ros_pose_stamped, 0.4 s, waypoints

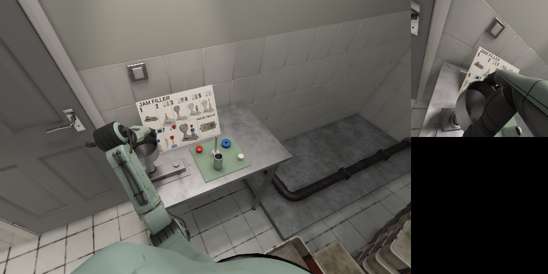R 243 583 235, 3 0 -100, 78 63 3, 115, tips 19 -8 148, 28 132 145, 6 128 150, -16 125 145. Base. Head 45 48. Camera 86 56 853, 48 47 -74, 70 -71 0
pose: {position: {x: 0.2434, y: 0.5833, z: 0.2353}, orientation: {x: 0.432, y: 0.902, z: 0.007, w: 0.014}}
gripper: {position: 0.1152}
thumb: {thumb_x: 0.0194, thumb_y: -0.0075, thumb_z: 0.1478}
index: {index_x: 0.0277, index_y: 0.1317, index_z: 0.1447}
middle: {middle_x: 0.0056, middle_y: 0.1276, middle_z: 0.1500}
ring: {ring_x: -0.0163, ring_y: 0.1248, ring_z: 0.1452}
base: {forward: 0.0000, left: 0.0000, turn_left: 0.000}
head: {pan: 0.779, tilt: 0.837}

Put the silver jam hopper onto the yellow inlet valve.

pose: {position: {x: 0.2432, y: 0.5818, z: 0.2195}, orientation: {x: 0.432, y: 0.902, z: 0.009, w: 0.019}}
gripper: {position: 0.1027}
thumb: {thumb_x: 0.0173, thumb_y: 0.0106, thumb_z: 0.1498}
index: {index_x: 0.0257, index_y: 0.1089, index_z: 0.1506}
middle: {middle_x: 0.0063, middle_y: 0.1099, middle_z: 0.1509}
ring: {ring_x: -0.0164, ring_y: 0.1253, ring_z: 0.1451}
base: {forward: 0.0001, left: 0.0000, turn_left: 0.000}
head: {pan: 0.777, tilt: 0.837}
